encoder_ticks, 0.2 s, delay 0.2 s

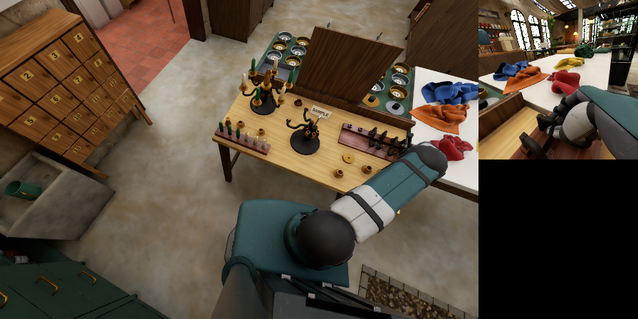R joints 49 84 54 -15 60, 614 -572 59, 72 -2 -70, -4 -100 -1, 10, tips 15 33 125, 23 58 126, 6 57 126. Torso joints 736. Base. Camera 1 183 886, 43 8 -90, 17 -98 0
2600,3007,2666,1882,2731,10,15,33,125,23,58,126,6,57,126,736,0,0,2048

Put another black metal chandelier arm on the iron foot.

2600,3007,2666,1882,2731,0,16,48,119,22,51,124,6,49,122,736,0,0,2048
